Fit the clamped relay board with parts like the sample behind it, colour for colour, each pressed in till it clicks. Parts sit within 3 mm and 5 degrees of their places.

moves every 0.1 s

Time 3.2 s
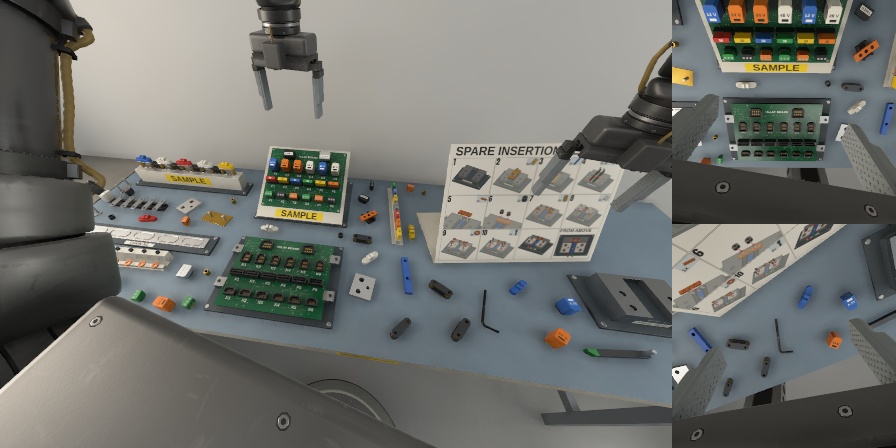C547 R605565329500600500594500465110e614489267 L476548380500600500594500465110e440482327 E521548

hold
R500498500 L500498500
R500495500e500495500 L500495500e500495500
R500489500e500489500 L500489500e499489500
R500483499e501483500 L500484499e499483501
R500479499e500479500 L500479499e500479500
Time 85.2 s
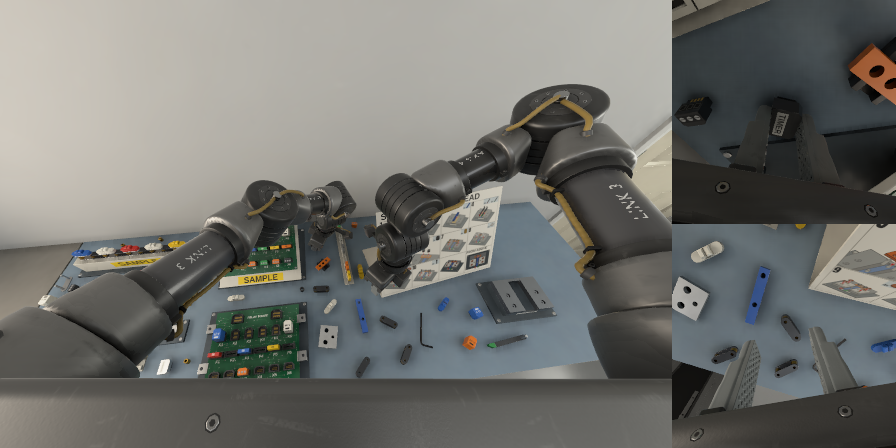C551 R529638313500600500574500567045e580544334 L480680370472595512461500408023e465581325 E500552

L501487499499500497500
L500473500499500496500
L499463499498501496500
L498457494498505497500
L495457487498511497500
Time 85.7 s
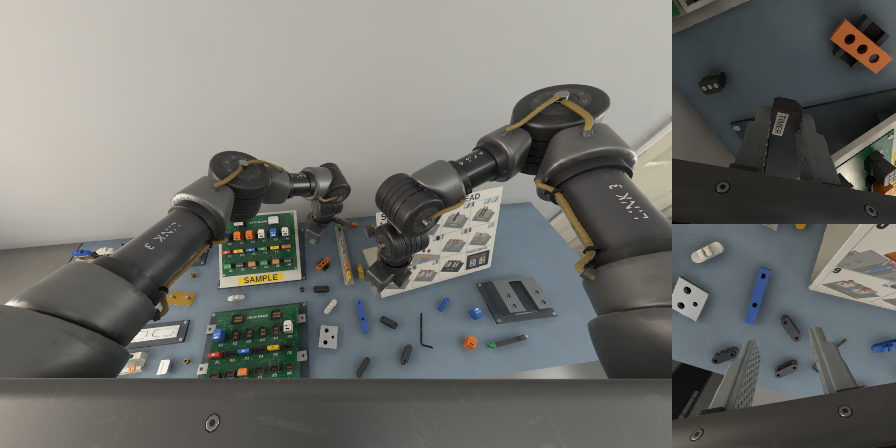C551 R529638313500600500574500567045e580544334 L480667369477597511459500409023e454569331 E500552

L489466477498522497500
L483476467497532497500
L477489457496542497500
L472496451496548498500e442484500
L468500448496552498500e442487496
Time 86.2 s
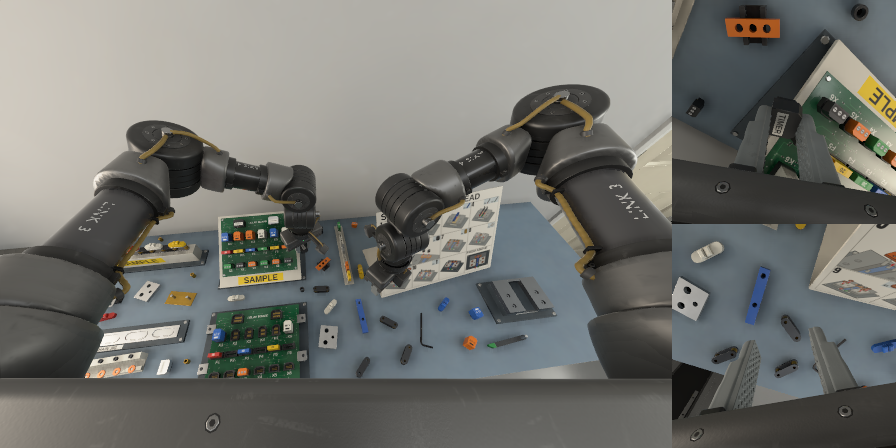C551 R529638313500600500574500567045e580544334 L472657352489598517417500445023e428557335 E500552

L467501448496552499500
L464502449495552500500
L462502450495552500500
L460501452495552500500
L458501453496552501500e447496480
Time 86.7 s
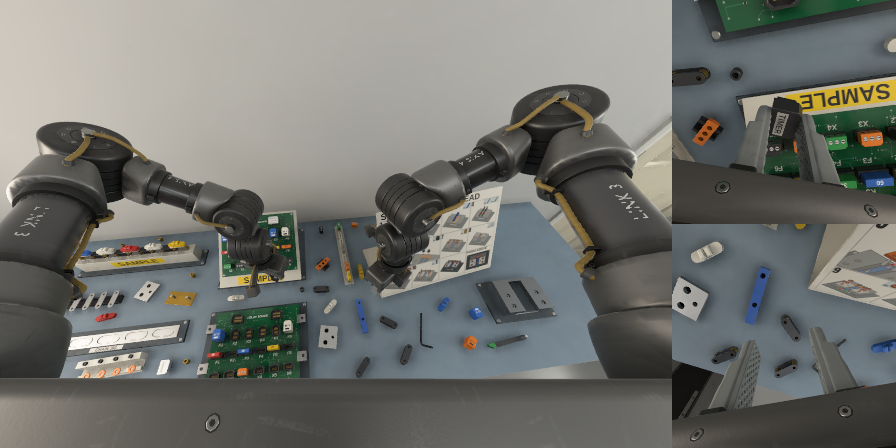C551 R529638313500600500574500567045e580544334 L452657326505599512407500536023e401555329 E500552

L456501455496552502500e448501475
L454500457496552503500e444508469
L454501461497551503500
L454504464498549504500
L461507471498540504500e464512470
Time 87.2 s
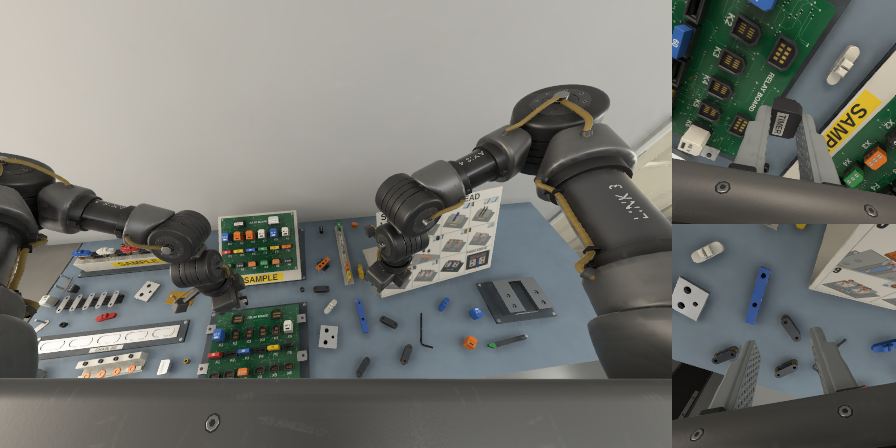C551 R530638313500600500574500567045e580544334 L432658308506600503458500591023e376557314 E500552

L469510478498531504500e474515475
L481511487499519504500
L490510494499510504500
L497505499500504503500
hold
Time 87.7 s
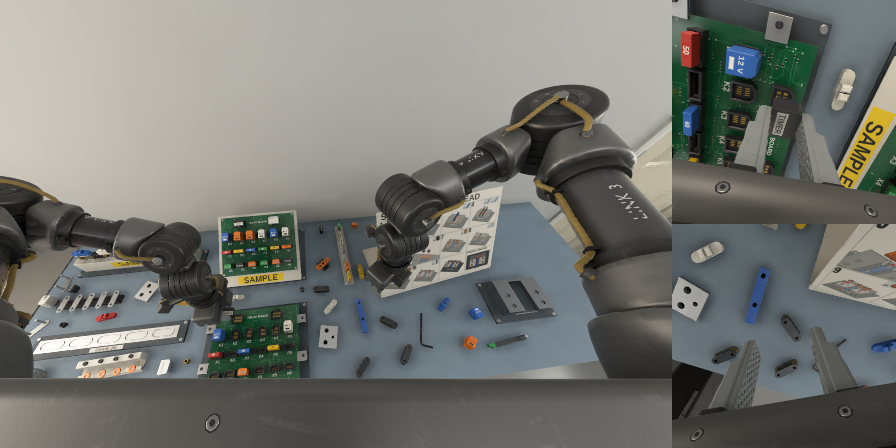C551 R529639313500600500574500567045e580544334 L423662302500600500488500599023e370562308 E500552

hold
L500500499
hold
L501503499500500497500
L502507500500500493500
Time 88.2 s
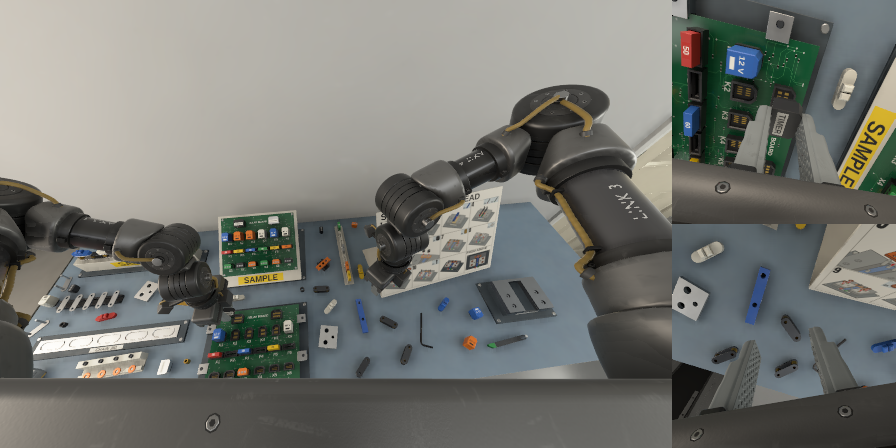C551 R529638313500600500574500567045e579544334 L423663302502600500489500599023e369563308 E500552

L502510500501500490500
L502511500502500488500
L502512499502500488500
L502512499502500488500
L503511500502499488500
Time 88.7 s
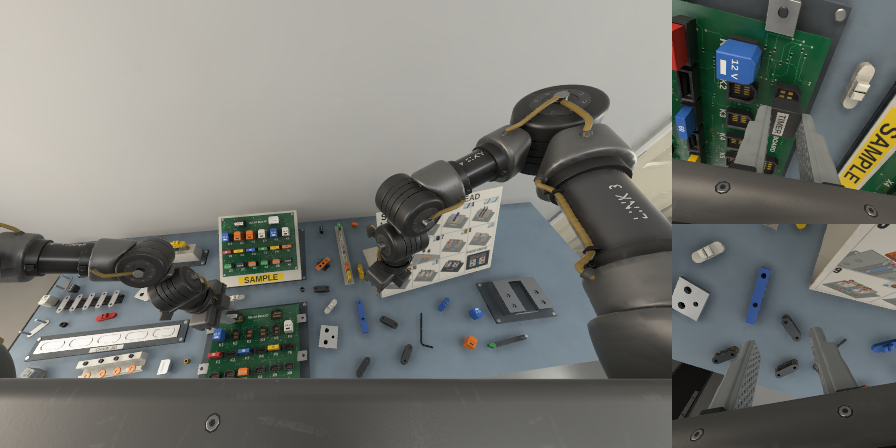C551 R530638313500600500574500567045e580544334 L425668302519598502489500599023e359567294 E500552

L503511500501499488500
L502512500501500490500
L500513501
L500513500
L501515500
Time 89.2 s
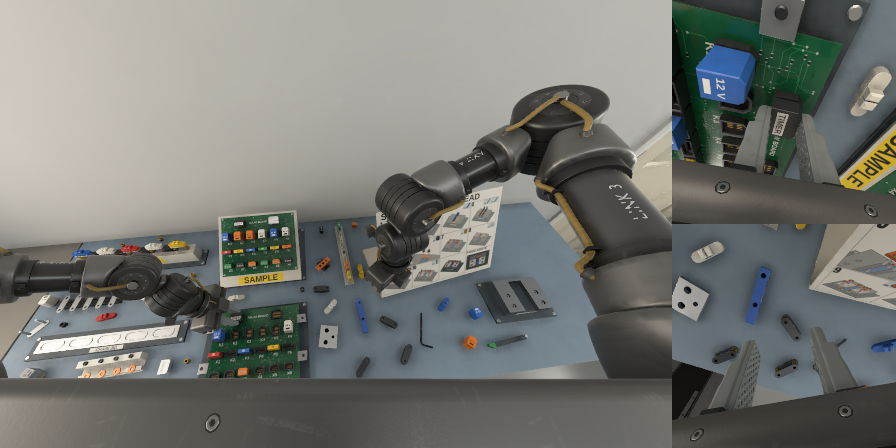C551 R530638313500600500574500567045e580544334 L425674302532595503489500599023e354571286 E500552

L500514500
L500515499
L500516499
hold
L499514499
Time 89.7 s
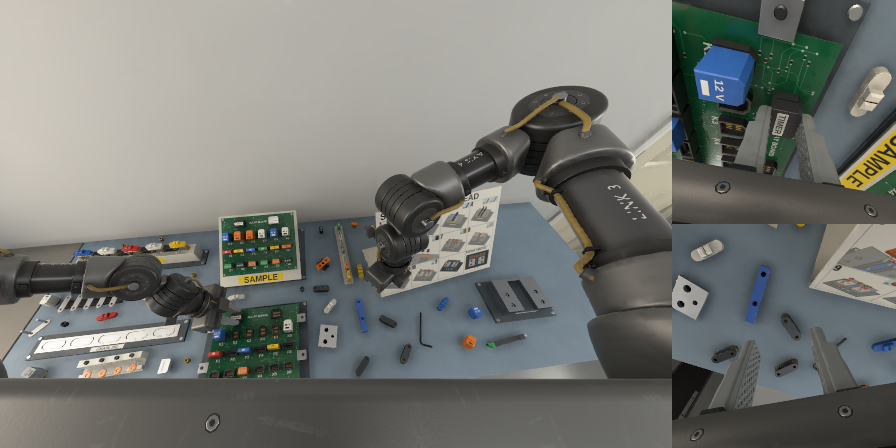C551 R529639313500600501574500567045e579544335 L425674303532595504488499599023e354572287 E500552

L499511499
L499506499
L499500499
L499498499
L500497499
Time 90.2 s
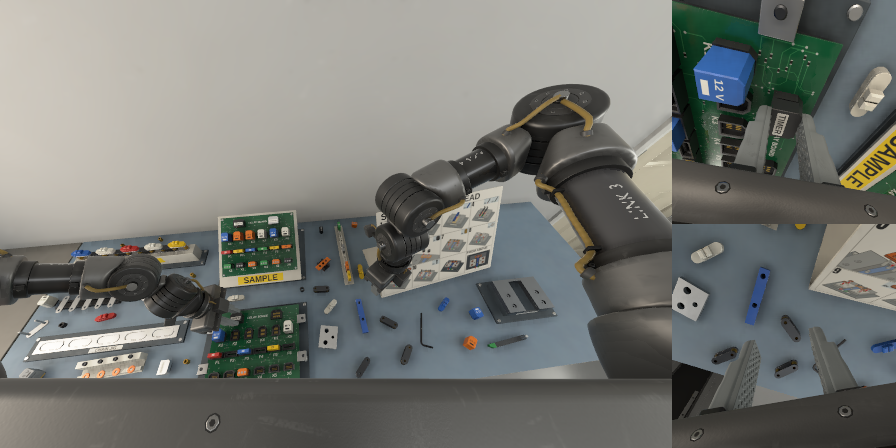C551 R530638313500600500574500567045e580544333 L425674302532595504488500599023e354571285 E500552

hold
hold
hold
L500497499499500501510
hold
hold
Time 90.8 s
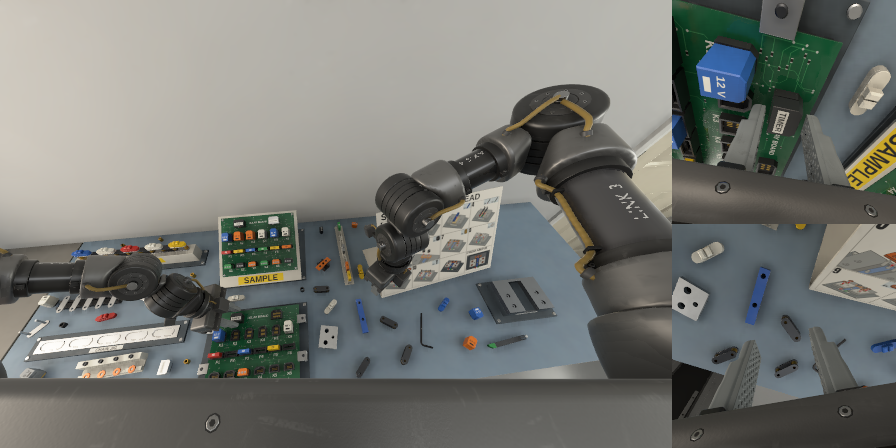C551 R530638313500600500574500567045e580544334 L425673302531595504488500599033e354571286 E500552

hold
R499500500
R495500501500499500500 L499496500500500503500
R491500501 L498489500500500505500
R488500500499498501500 L496475500499498507500e501484510
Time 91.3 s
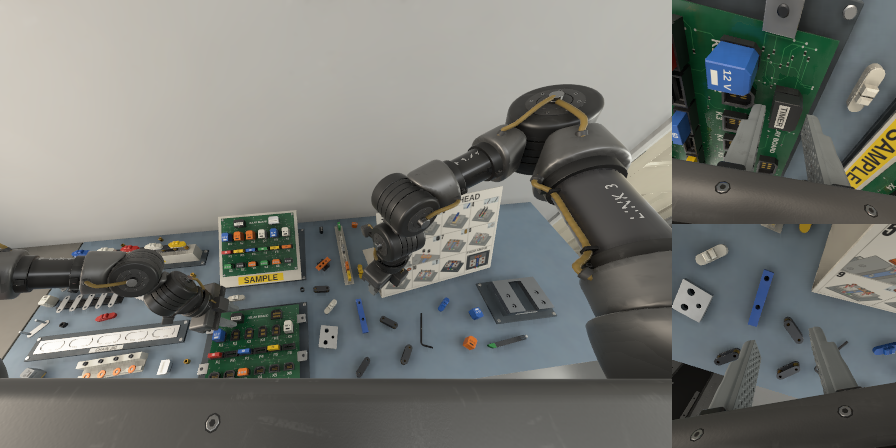C551 R528638313500600500574500568045e578544334 L425672302528596503488500599033e355570287 E500552

R488500499499498501500 L492464499499493507511e498475507
R492500500 L482458497498484507500
L471458495498473507500
L457463493497461507500
L447469491496451506500
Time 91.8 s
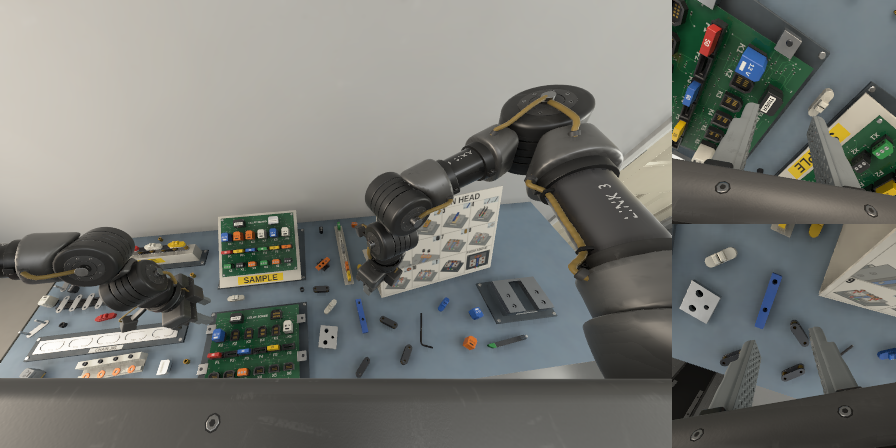C551 R524638313499600499573501569045e575544334 L411651300514599508449500586044e350557282 E500552

L442473489495446505500
L442475488495445505500
L446477488494449504500
L453480490493455503500
L466485492493467502500
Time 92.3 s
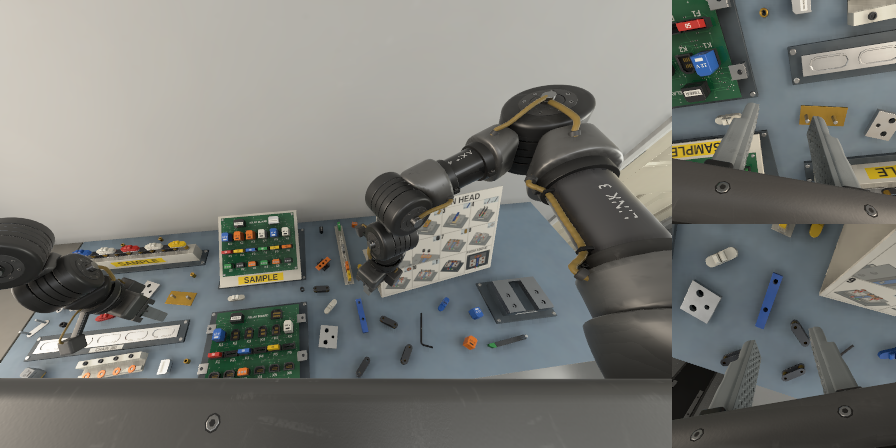C551 R525638313499600499573501569045e576544335 L386640295502600505402501521044e341551258 E500552

L478490494493478502500
L489495497495488501500
L495498499
hold
hold
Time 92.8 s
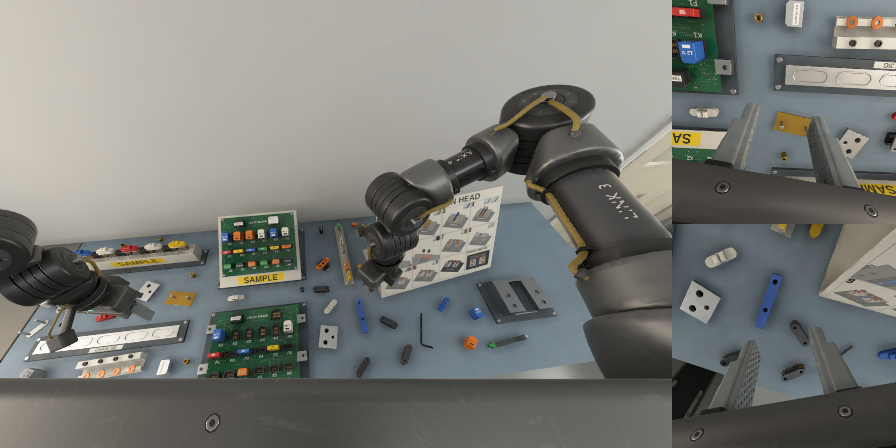C551 R525638313499600499573501569045e576544334 L382638293501600500400501506044e341551254 E500552

hold
B500500504
B500500517
B500500535
B500500551
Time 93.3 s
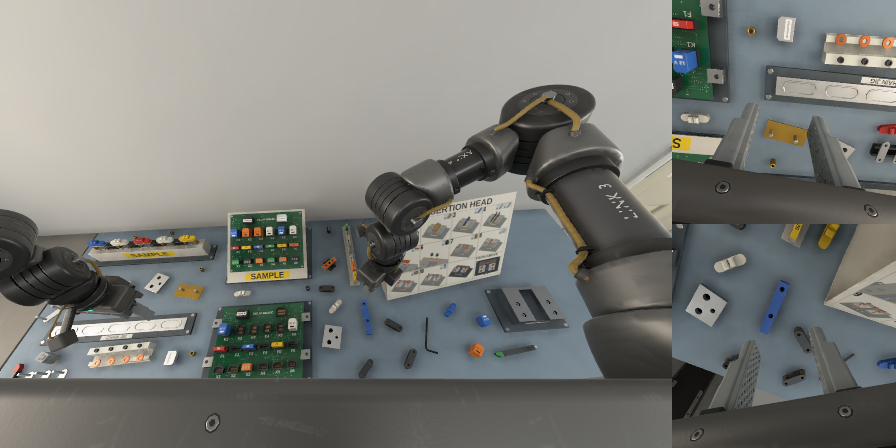C551 R524638313499600499573501569045e575544334 L382638293500600499400500506044e340551254 E500552

L498501498500500500500 B500500561
R498499499501499499500 B500500565
L499500498 B500500564
B500500556
L502499500 B500500543
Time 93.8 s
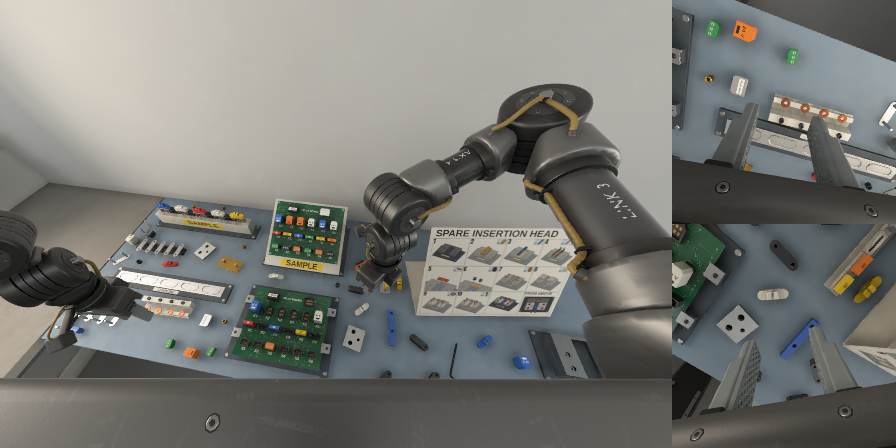C551 R525638313500600500572500570045e575544335 L382638293500600499400500506044e341551254 E500552

L502499501 B500500525
L502499502
hold
hold
R501500500 L501500500
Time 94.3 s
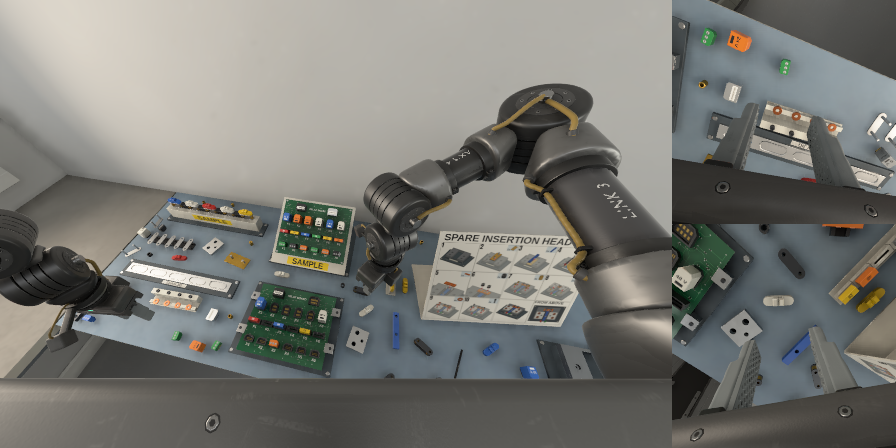C551 R524638313500600500572500569045e574544334 L382638293500600499400500506044e341551255 E500552

hold
R500500499
hold
hold
R502500507500503500500
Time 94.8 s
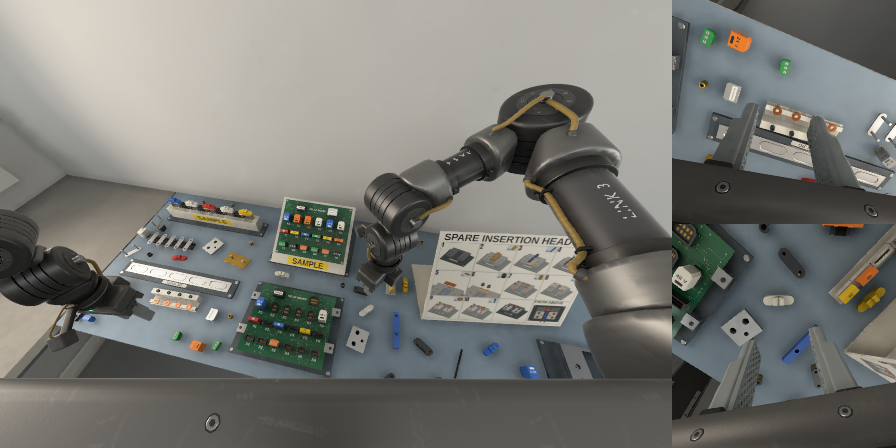C551 R525638313500600500572500569045e575544334 L382638293500600499400500506044e341551255 E500552

R502500516500507500500
R504500531500513500500
R507500545500518500500
R513500558500524500500
R517500565500527500500e518497496
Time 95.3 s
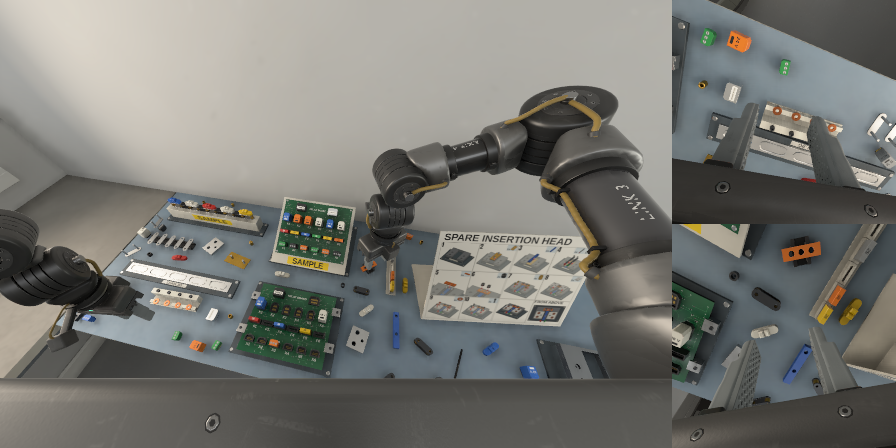C551 R528638333500600500589500546045e582544333 L382638293500600499400500506044e341551255 E500552

R521500567500529500500 Le500500500
R524499567501529500500
R528499566501529500500
R532501563501529500500
R532501557501527500500
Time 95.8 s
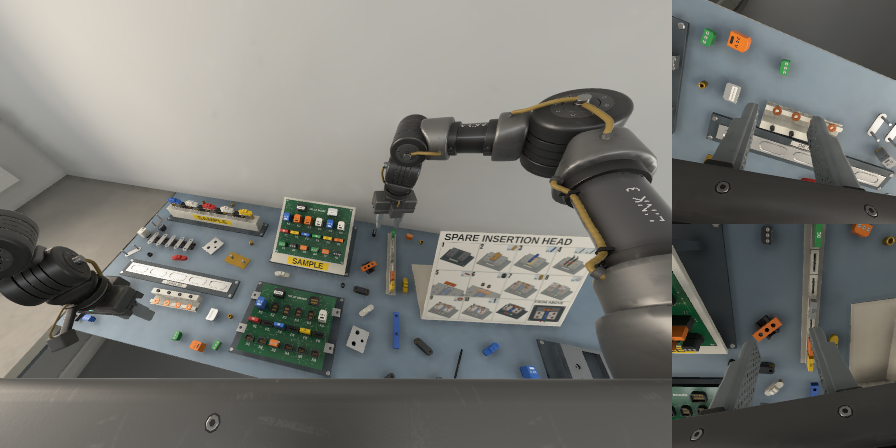C551 R541638364500600500600500499045e587545332 L382638293500600499400500506044e341551255 E500552

R530500549501524500500
R523500535500517500500
R516500522500512500500
R507500510
R503500504
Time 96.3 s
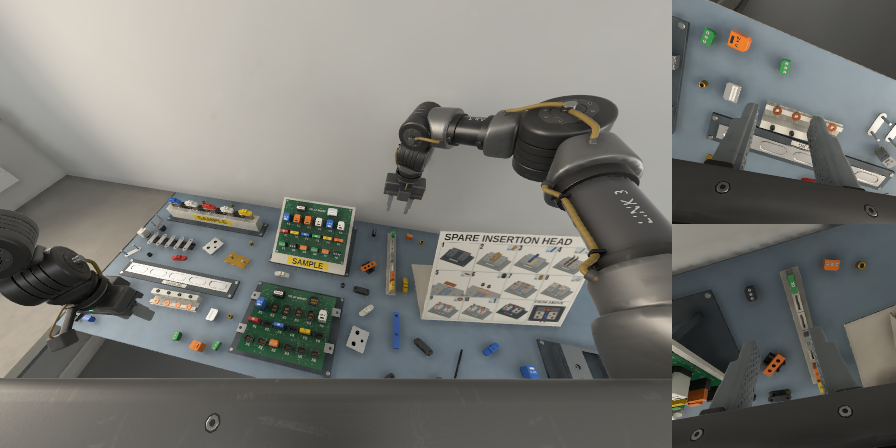C551 R550638378500600499597500477045e585547333 L382638293500600499400500506044e341551255 E500552

hold
hold
hold
R508500500500501500500
R517502499501502499500
R530510499501504499500e520502495
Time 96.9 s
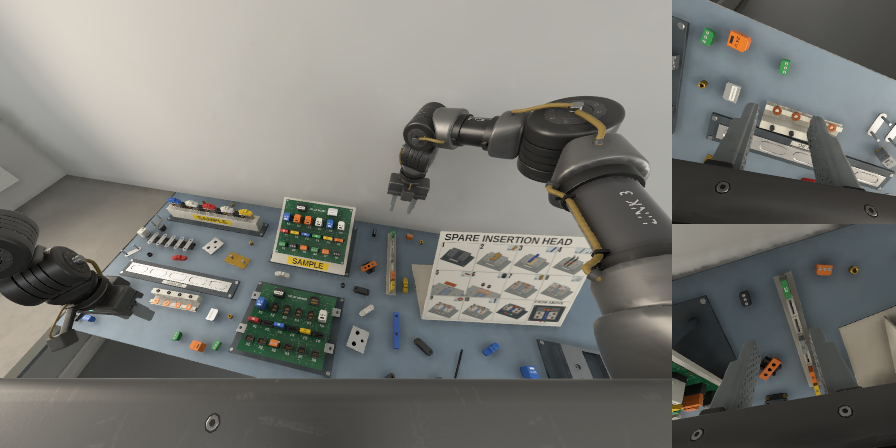C551 R554639378500600500597500475045e587547332 L382638293500600499400500506044e341551255 E500552

R537520498500505500500
R536533499500506500500
R527541500500506500500
R516538500500504500500
R509527500500503500500
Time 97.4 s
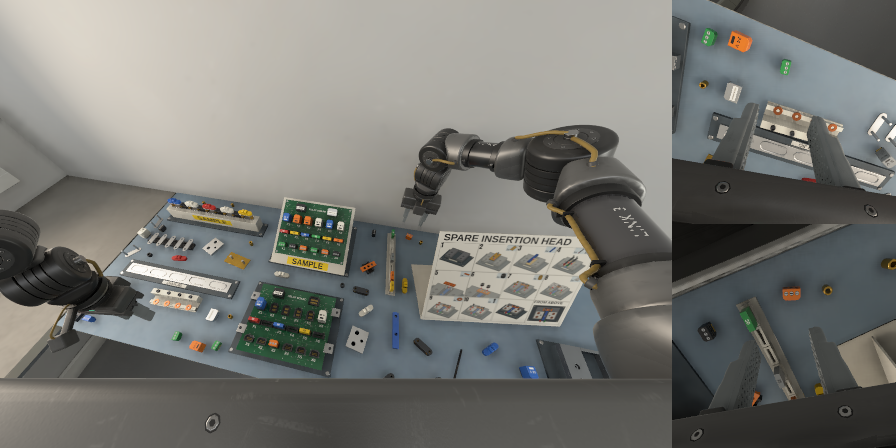C551 R566654377500600500594500467045e593557330 L382639293500600499400500506044e340551255 E500552

R503514499
R501505499
hold
hold
hold
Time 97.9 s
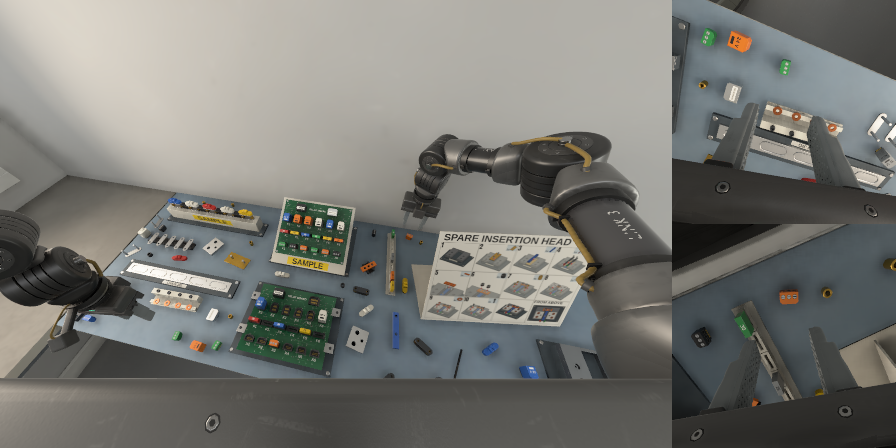C551 R567657377500600500594500466045e594559330 L382639293500600499400500506044e341551255 E500552

R501504501502501499490
R502510502503504499500
R504518502505507498500
R506524503507509497500
R507530504508510497500e504526495
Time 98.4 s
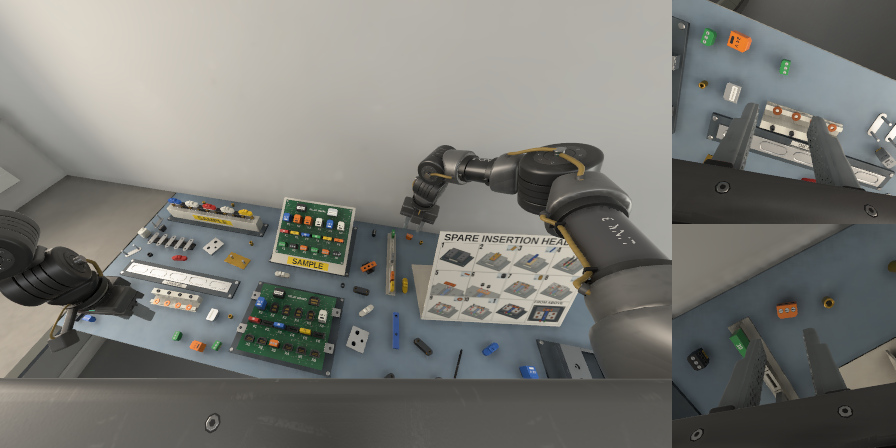C551 R569663378503600506591499459035e595563329 L382639293500600499400500506044e341551255 E500552

R507532505508509497500e503533493
R506530504505506498500e499533493
R504526503e495528494
R502522502
R501518501
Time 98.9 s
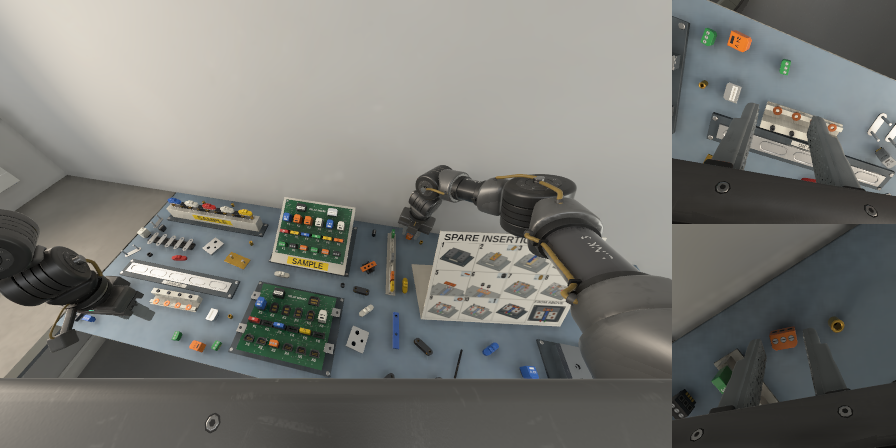C551 R571678380507599512587500451035e593577326 L382638293500600499400500506044e341551255 E500552

R500511501
R500507501
R500504501
hold
hold
R501499500500500500465
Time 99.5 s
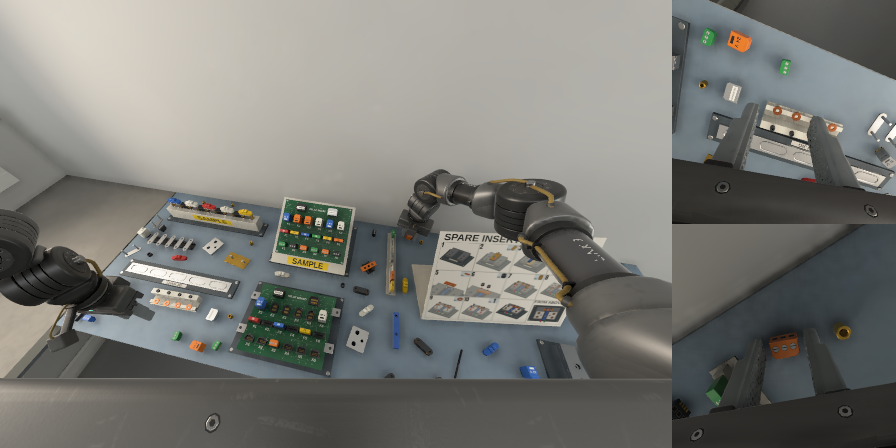C551 R571681380507599513587500451035e591580326 L382638293500600499400500506044e341551255 E500552

hold
hold
R500500499
hold
hold
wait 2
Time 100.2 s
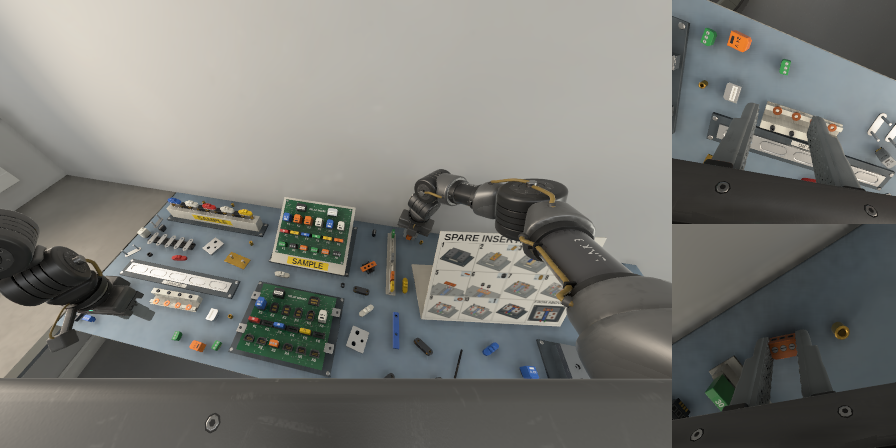C551 R572680380507599513587500451022e592579326 L382638293500600499400500506044e341551255 E500552

R498495497 L500506499500500500482
R496489492 L500515499
R491478485e519493496 L500530497
R487469478498497501500 L500542496
R482461472496491502500 L501554495
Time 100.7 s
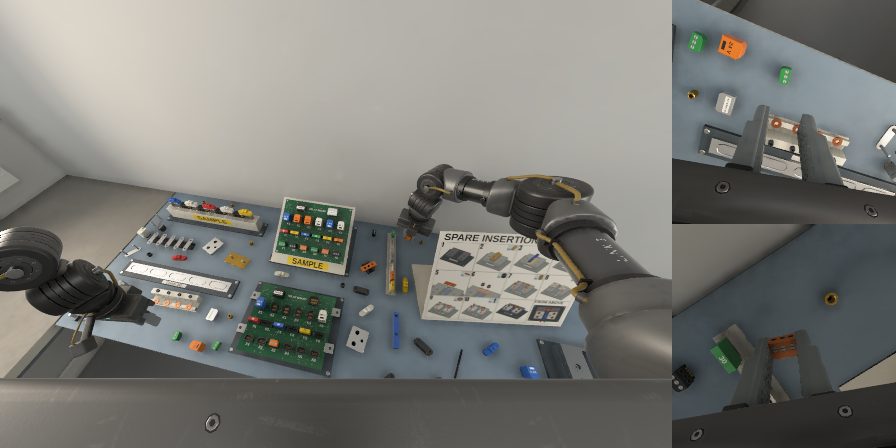C551 R568671374506599512588500453022e598576325 L382651292500600499400500506026e341553257 E500552

R477458469495484502500e514473502 L500560495501500500500
R467464470494480502500e501476506 L499559496
R457471472492477502500e487480510 L499554497
R445483474492471501500e470489514 L500543498
R438492476493464500500e458492516 L500531500e505517509
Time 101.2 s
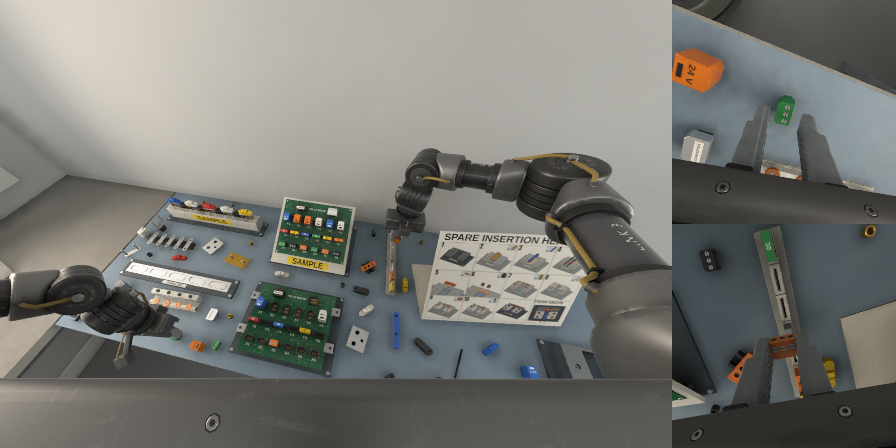C551 R551657362501600504599500484022e597567328 L382675291500600499400500506026e344562267 E500552

R435498473496455500500e452493516 L500519500
R436499468498449500500e453493513 L500511500
R441499461499447500500e458494509 L501504500
R447500455499447500500e459496507
R454500448500446500500e463495505
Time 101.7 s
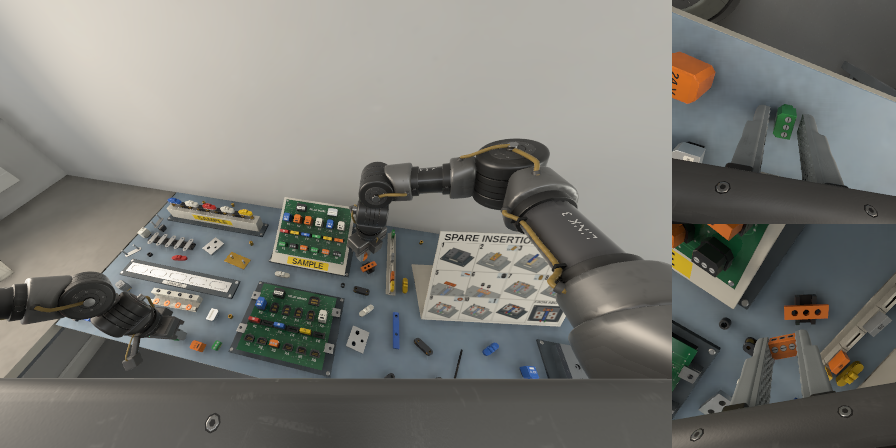C551 R520657343500600500572499569022e576564334 L383681291500600500400500506026e346565269 E500552

R462500443500447500500e463489504
R471500437500447500500e466487503
R479500434499447500500e467493501
R488500432499447500500e470500499 L500500499
R494499434499447500500e469504497
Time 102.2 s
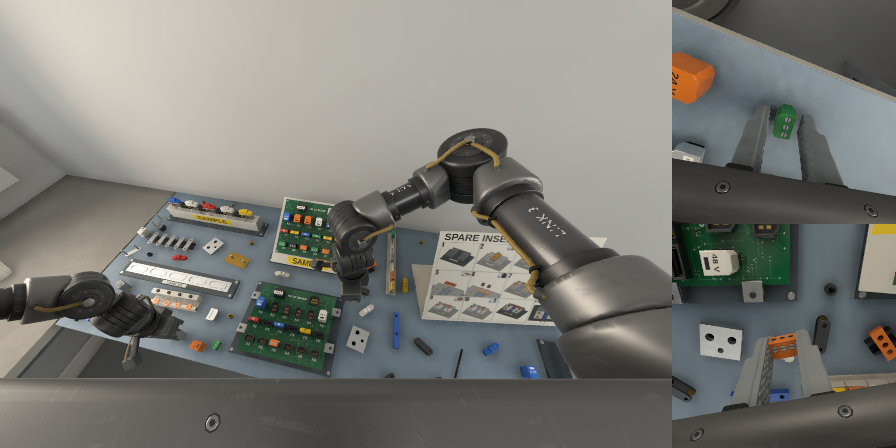C551 R508657311500600501490499600022e559561334 L383681291500600500400500506026e346565269 E500552

R498500442499446500500e469503496
R500501454499447500500
R501500470500451500500
R502500483500458500500
R501500493500469500500
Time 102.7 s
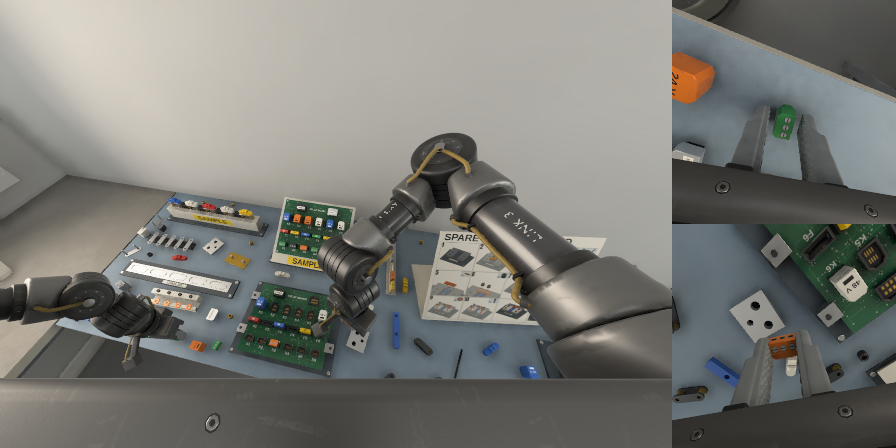C551 R508657294500600500421500561022e548562333 L383681291500600500400500506026e346565269 E500552

R501500499500480500500 L500500500500500500473
R500500500500490500500
R500500500500496500500 L500500500
hold
hold
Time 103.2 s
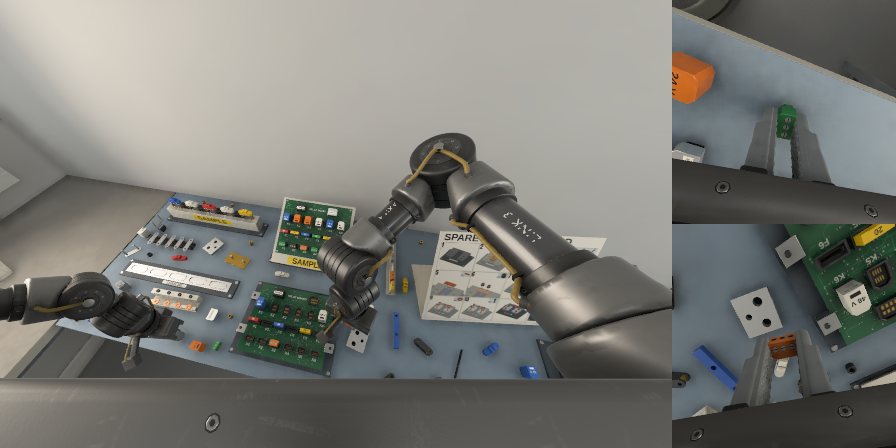C551 R508657294500600500413500550022e547562333 L382681291500600500400500506013e345565269 E500552

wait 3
R496499504 L500494500
R491499508500499500500 L500486500
R482499516500497500500 L500473500
R475500521500495500500 L501463500
R471500524500495500500 L507456503500497500500
